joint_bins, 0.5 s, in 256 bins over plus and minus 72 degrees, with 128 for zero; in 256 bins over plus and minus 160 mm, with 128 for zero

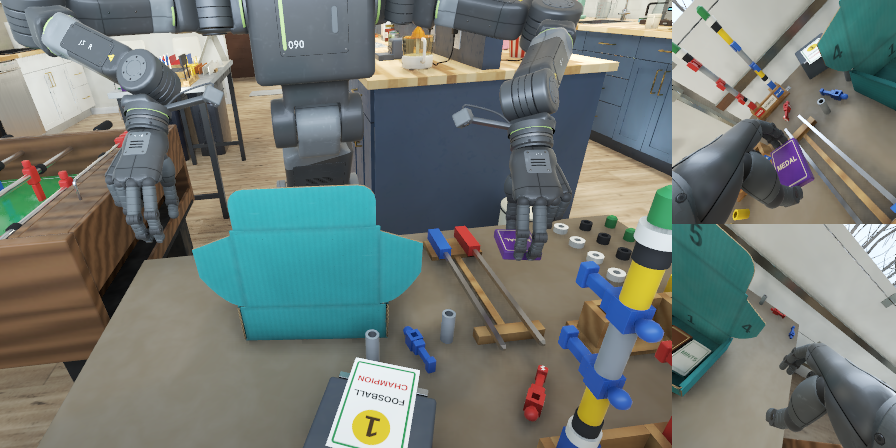R joints 96 61 -114 114 44 -59 80, 487 -287 166, 2 0 -100, 99 -17 2, 60, tips 15 9 125, 24 84 125, 7 84 125, -10 40 67, -22 39 59. L joints 73 52 -90 89 56 -42 36, 565 258 110, 2 0 -100, -97 25 -2, 66, tips 15 -7 124, 23 -88 125, 6 -88 125, -10 -42 56, -22 -41 51. Torso joints 330. Base. Camera 1067 -78 450, -87 9 -48, 13 99 -5

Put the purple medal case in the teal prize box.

128 128 128 128 128 128 128 160 128 128 128 128 128 128 128 128 128 128 128 128 128 128 128 127 105 129 133 106 107 160 136 128 128 128 128 128 128 128 128 128 128 128 128 128 128 128 127 128 128 128
